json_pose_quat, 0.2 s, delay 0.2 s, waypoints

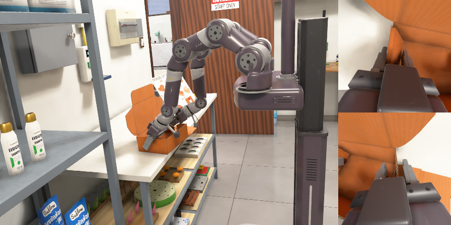R 542 -136 830, 81 24 -53, 28 -96 -1, 43. L 554 94 812, 57 -7 -82, -14 -99 -1, 40. Base. Camera -29 1336 1339, 34 -90 -27, -94 -33 -9
{"right": {"position": [0.542, -0.136, 0.830], "rotation": [0.071, -0.867, -0.120, -0.478], "gripper": 0.043}, "left": {"position": [0.554, 0.094, 0.812], "rotation": [0.017, 0.951, -0.068, 0.300], "gripper": 0.040}, "base": [0.000, 0.000, 0.000]}

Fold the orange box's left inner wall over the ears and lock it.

{"right": {"position": [0.543, -0.135, 0.827], "rotation": [0.070, -0.865, -0.123, -0.481]}, "left": {"position": [0.554, 0.093, 0.807], "rotation": [0.014, 0.950, -0.073, 0.304]}}
